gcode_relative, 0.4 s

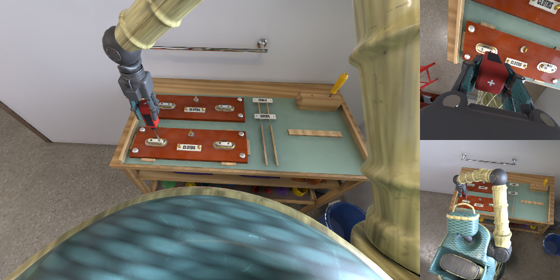R 504 328 230, -1 1 -100, 16 -99 -2, 42. Base. Camera 119 16 699, 55 13 -82, 22 -97 0

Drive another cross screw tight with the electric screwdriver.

G91 G1 X0.0 Y0.0 Z0.0 A0.0 B0.0 C0.0 S31.6
